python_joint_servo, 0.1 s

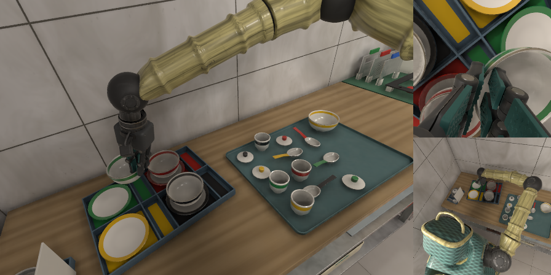R joints 108 20 67 94 98 63 -54, 795 81 153, 18 13 -98, 80 56 22, 9. Torso joints 674. Base. Camera 299 162 559, 68 -43 -59, -60 -79 -11
arm.servo_j([1.879, 0.345, 1.175, 1.643, 1.711, 1.092, -0.935])
arm.gripper.move(0.009)
torso.move(0.674)
base.move(0.000, 0.000, 0.000)

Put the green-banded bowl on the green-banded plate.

arm.servo_j([1.830, 0.264, 1.191, 1.552, 1.712, 1.072, -1.037])
arm.gripper.move(0.000)
